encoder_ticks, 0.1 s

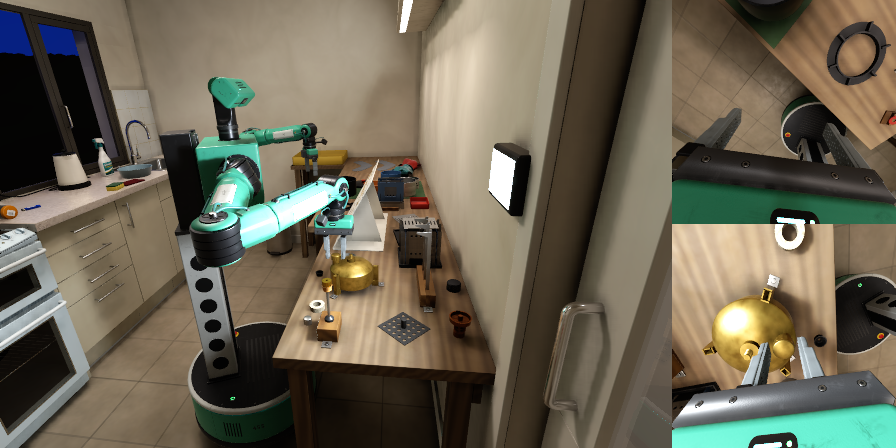R joints 114 100 -113 138 88 -94 153, 327 -434 102, 0 0 -100, -91 41 0, 37. L joints 110 83 -100 125 -82 97 -129, 423 417 178, 0 0 -100, 15 -99 0, 110. Torso joints 618. Base. Camera 108 -1357 566, 22 91 -36, 97 -25 -5
3346,3191,761,3618,3044,981,3786,37,3303,2996,912,3466,1111,3155,575,110,618,0,0,2048

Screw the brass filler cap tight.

3346,3196,764,3617,3048,982,3502,37,3304,2996,912,3466,1112,3156,575,110,618,0,0,2048
